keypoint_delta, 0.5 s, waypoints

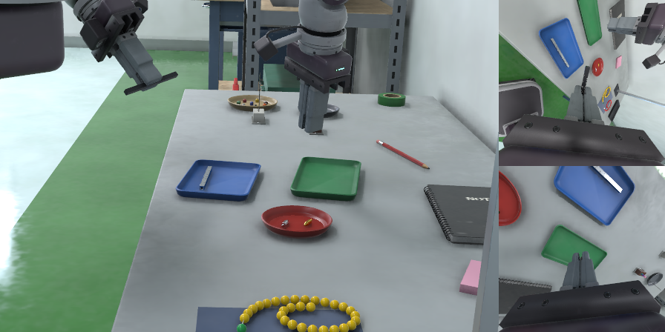R 103 295 1169, -3 97 25, -57 -22 79, 5. L -143 236 1167, 60 70 -39, 46 -70 -55, 6. Camera 1201, 1 30 95, 100 -3 0

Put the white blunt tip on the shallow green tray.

R518551515516500484536505483 L500500499498504504502496497
